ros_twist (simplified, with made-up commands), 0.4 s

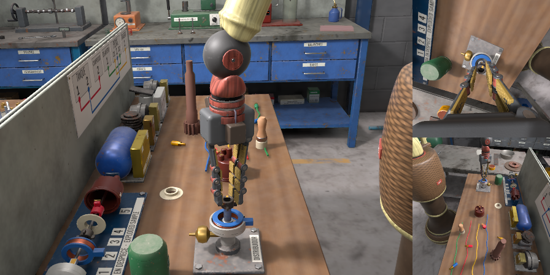R 490 271 946, 1 0 -100, -75 -66 -1, 24. Camera 278 955 1391, 32 -85 -41, -94 -33 -3

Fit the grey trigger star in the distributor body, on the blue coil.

twist: {linear: {x: 0.000, y: 0.000, z: -0.023}, angular: {x: 0.00, y: 0.00, z: 0.00}}
gripper: {position: 0.013}
